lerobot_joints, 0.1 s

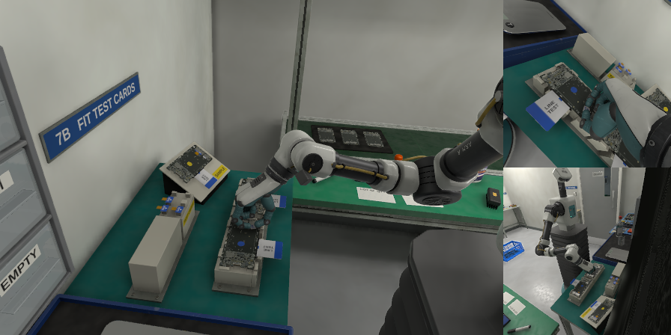R joints -5 37 116 48 -68 -1, 417 -306 54, -3 13 -99, 94 33 2, 1, tips 18 35 107, 19 57 108, 7 43 68, -10 41 61, -21 40 55. Torso joints 418. Base. Camera 342 309 594, 11 -85 -51, -99 -16 4
{"j1.pos": -4.7, "j2.pos": 37.4, "j3.pos": 115.9, "j4.pos": 47.7, "j5.pos": -67.9, "j6.pos": -1.5, "grip.pos": 1, "thumb_x.pos": 17.6, "thumb_y.pos": 34.5, "thumb_z.pos": 106.6, "index_x.pos": 19.0, "index_y.pos": 57.2, "index_z.pos": 108.1, "middle_x.pos": 6.7, "middle_y.pos": 43.3, "middle_z.pos": 68.3, "ring_x.pos": -10.0, "ring_y.pos": 40.8, "ring_z.pos": 61.2, "little_x.pos": -21.5, "little_y.pos": 40.2, "little_z.pos": 55.2, "t1.pos": 417.8, "forward.pos": 0.0, "left.pos": 0.0, "turn_left.pos": 0.0}

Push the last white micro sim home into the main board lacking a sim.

{"j1.pos": -4.8, "j2.pos": 36.8, "j3.pos": 114.8, "j4.pos": 47.6, "j5.pos": -67.2, "j6.pos": -2.5, "grip.pos": 0, "thumb_x.pos": 17.7, "thumb_y.pos": 37.4, "thumb_z.pos": 105.4, "index_x.pos": 19.3, "index_y.pos": 54.9, "index_z.pos": 107.0, "middle_x.pos": 6.7, "middle_y.pos": 43.4, "middle_z.pos": 68.2, "ring_x.pos": -10.1, "ring_y.pos": 40.4, "ring_z.pos": 61.8, "little_x.pos": -21.1, "little_y.pos": 40.1, "little_z.pos": 55.1, "t1.pos": 417.8, "forward.pos": -0.1, "left.pos": 0.0, "turn_left.pos": 0.0}
